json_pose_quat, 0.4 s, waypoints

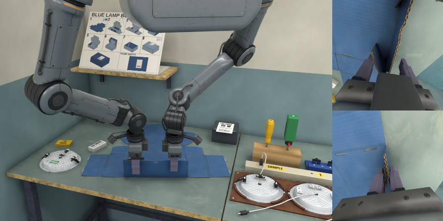R 226 -55 54, 10 -3 -99, -95 28 -11, 17. L 270 84 57, 11 -3 -99, -96 27 -11, 64. Base. Camera -749 290 687, 89 -28 -36, -30 -95 1
{"right": {"position": [0.226, -0.055, 0.054], "rotation": [0.033, -0.597, 0.801, -0.042], "gripper": 0.017}, "left": {"position": [0.270, 0.084, 0.057], "rotation": [0.034, -0.602, 0.797, -0.044], "gripper": 0.064}, "base": [0.000, 0.000, 0.000]}

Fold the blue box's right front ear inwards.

{"right": {"position": [0.226, -0.055, 0.053], "rotation": [0.033, -0.600, 0.798, -0.041], "gripper": 0.036}, "left": {"position": [0.283, 0.122, 0.095], "rotation": [0.034, -0.602, 0.796, -0.045], "gripper": 0.078}}
